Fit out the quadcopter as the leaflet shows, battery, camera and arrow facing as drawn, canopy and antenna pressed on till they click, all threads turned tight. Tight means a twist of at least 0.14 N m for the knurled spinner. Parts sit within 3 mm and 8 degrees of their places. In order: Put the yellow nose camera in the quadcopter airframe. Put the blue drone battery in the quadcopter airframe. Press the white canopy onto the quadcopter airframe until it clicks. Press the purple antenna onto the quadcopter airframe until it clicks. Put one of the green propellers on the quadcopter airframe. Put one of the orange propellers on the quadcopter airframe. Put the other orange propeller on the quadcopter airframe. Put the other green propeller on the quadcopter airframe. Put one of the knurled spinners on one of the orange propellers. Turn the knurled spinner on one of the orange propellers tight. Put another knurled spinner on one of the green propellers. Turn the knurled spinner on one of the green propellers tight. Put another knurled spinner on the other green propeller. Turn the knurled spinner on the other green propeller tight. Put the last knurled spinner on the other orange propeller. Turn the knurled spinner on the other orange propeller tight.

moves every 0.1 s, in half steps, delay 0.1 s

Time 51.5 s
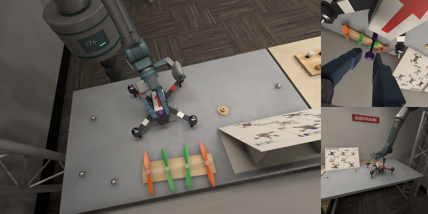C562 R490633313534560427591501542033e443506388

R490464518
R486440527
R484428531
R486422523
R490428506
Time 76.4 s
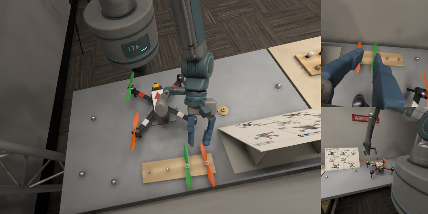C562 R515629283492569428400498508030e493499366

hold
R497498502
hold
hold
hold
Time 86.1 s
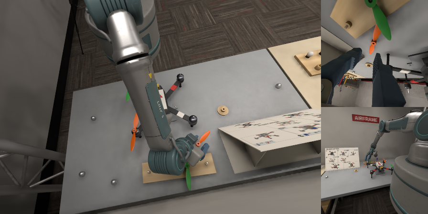C562 R520653294540582541428501570034e472539339

R506530510
R504516507
hold
hold
hold
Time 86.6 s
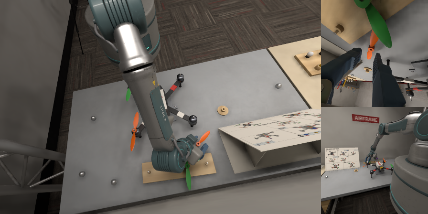C562 R521660295541582540429501570034e473545339

hold
R507508508
R513516511502500499500
R513520511
R509518507
R507512503
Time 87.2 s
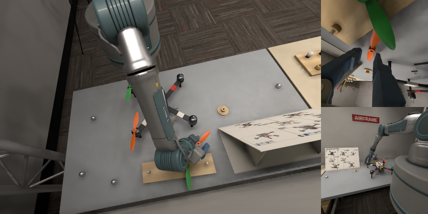C562 R523663296541582541429500570034e474548339

R507506500
R504506502
R502506503
hold
hold
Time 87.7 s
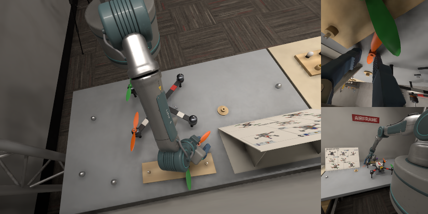C562 R524666296541582541429500570034e475552339

R499498503500500500466
hold
hold
hold
hold
hold
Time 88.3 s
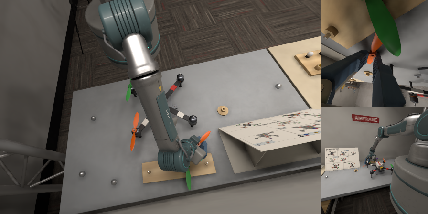C562 R524666296541582541429500570017e475552339

hold
hold
R511492510
R521486520
R537476531
R550468540500502500500
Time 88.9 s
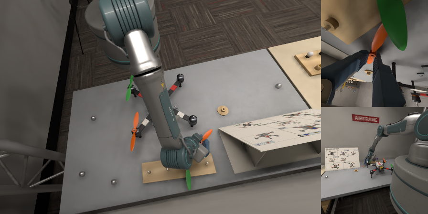C562 R527665299541582541429500570017e476549340

R557456545500512500500
R552446544499528498500
R534438533501546497500
R515436521501562497500
R501438513501570497500
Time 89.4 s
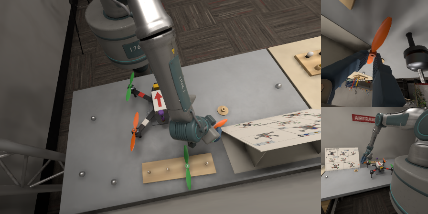C562 R540652308551582528451501587017e483528345

R492440510502570496500
R485446507502564496500
R483452503502558499500
R481458504502554499500
R481462504501550497500
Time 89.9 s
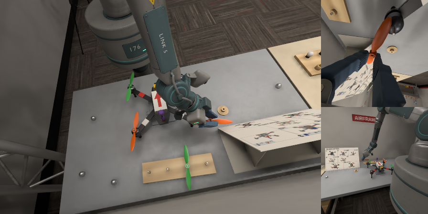C562 R537638310559581494510500599017e480503354

R481466504499546498500
R481468504500542500500
R480470505500540500500
R478472506499538498500
R478474506499538498500
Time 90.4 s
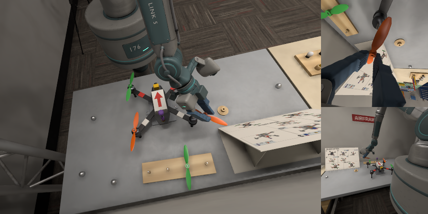C562 R531629311552580470550500587017e480491363

R478476506500538500500
R479478508500538500500
R477478509499536498500
R475480508499536498500
R473480509499538498500
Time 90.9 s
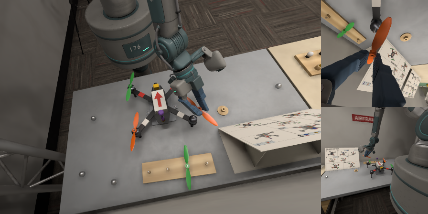C562 R525624312539580454576500565017e482484371

R472482512500538500500
R471482510498540501500
R469484511500542500500
R467486515500542500500
R465488516500542500500
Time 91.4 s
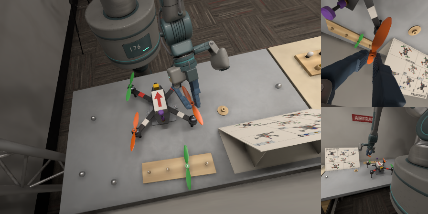C562 R517620315520580443595500532017e485479378

R464488517497544499500
R462490518497548499500
R460490519498550501500
R457492521500552500500
R454492525500554500500
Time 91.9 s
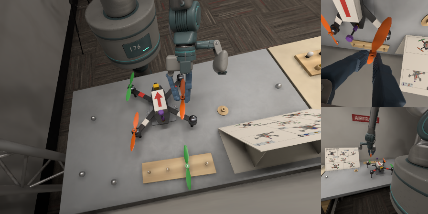C562 R507617320493579439599500489017e489477384

R452494529498558501500
R451496532498564501500
R446498535498570501500
R441504538500574500500
R440516541500576500500
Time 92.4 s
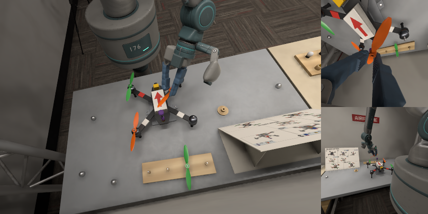C562 R494617328460578452576500435017e493478386

R445528540501574502500
R459550532499560503500
R471566522498542501500
R484564512500522500500
R494550506
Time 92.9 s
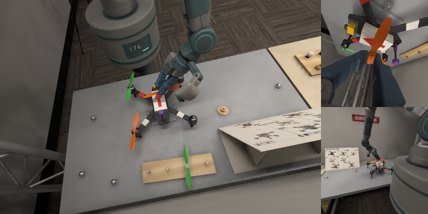C562 R483629337440577480532500405017e498489377

R499534503
R498520501
hold
hold
R498498501
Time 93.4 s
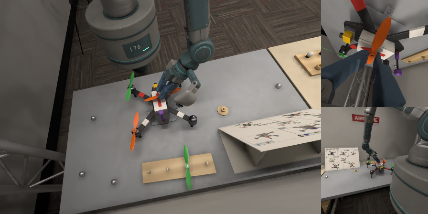C562 R483636337440578480531500405017e501496373

R498498501500502500500
hold
hold
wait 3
R496498500
hold
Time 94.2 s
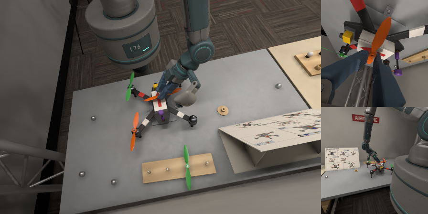C562 R483636337440578481531500405017e501496373

hold
hold
R493502500
R486508499501500502500
R488510500
R496508500
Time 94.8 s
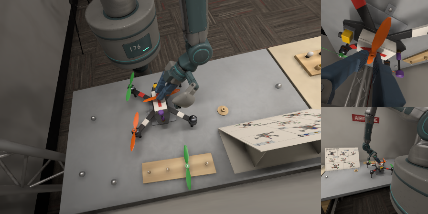C562 R481637336439577481531501405017e500497372

R498506501
R498504501
hold
hold
hold
R497498499502500499513
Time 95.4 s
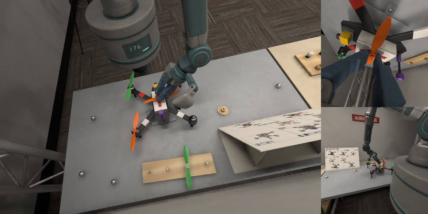C562 R482639336439577481531501405017e501499371

R499498498
R499498498
hold
R498498501
hold
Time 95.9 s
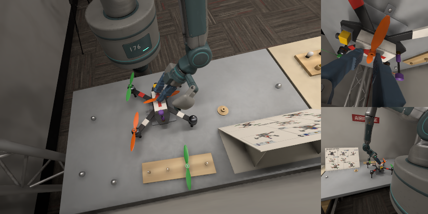C562 R482639336440578482531502405030e500499371

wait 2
R502484503
R508472505498500501500
R513466506495496515500
R517470506494494532506
R524480504492492549500
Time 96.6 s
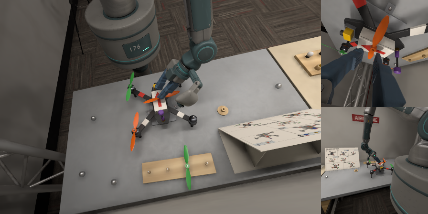C562 R484634337434573479532502405030e502497374

R526488505491492559500
R526492508489492563500
R525492506487492564500
R525496506489492563500
R522500505490494557500
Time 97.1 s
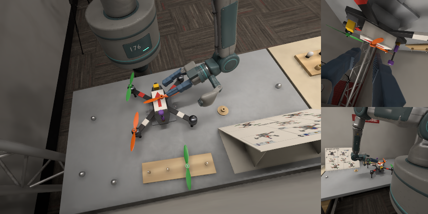C562 R492631337409527469535512407036e521521378

R512506504492498537500
R502512503496498516500
hold
hold
hold
